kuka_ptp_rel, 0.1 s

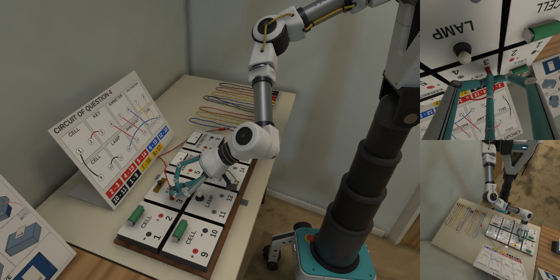R joints 65 -2 -122 79 16 -71 85, 623 170 80, 74 2 -67, 55 55 63, 11, tips 0 -3 200, 12 5 195, 18 -10 178. Torso joints 517. Base. Camera 444 753 711, 9 -79 -60, -99 -12 0

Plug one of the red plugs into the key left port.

PTP_REL {A1 0.00, A2 0.04, A3 0.00, A4 0.06, A5 -0.03, A6 -0.01, A7 0.02}
GRIP(9.5)
